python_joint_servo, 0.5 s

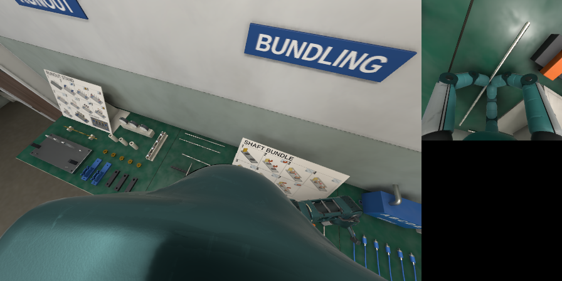R joints 69 35 49 -22 -49 -144, 244 -519 779, 0 0 -100, 10 100 0, 4, tips 0 -14 137, 7 4 137, -7 4 137. Torso joints 698. Base. Camera 92 18 1574, 46 13 -88, 27 -96 0
arm.servo_j([1.208, 0.608, 0.855, -0.384, -0.855, -2.518])
arm.gripper.move(0.004)
arm.move_thumb(0.000, -0.014, 0.137)
arm.move_index(0.007, 0.004, 0.137)
arm.move_middle(-0.007, 0.004, 0.137)
torso.move(0.698)
base.move(0.000, 0.000, 0.000)

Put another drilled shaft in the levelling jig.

arm.servo_j([1.207, 0.590, 0.959, -0.369, -0.940, -2.541])
arm.gripper.move(0.000)
arm.move_thumb(0.000, -0.009, 0.135)
arm.move_index(0.003, 0.002, 0.133)
arm.move_middle(-0.003, 0.002, 0.133)
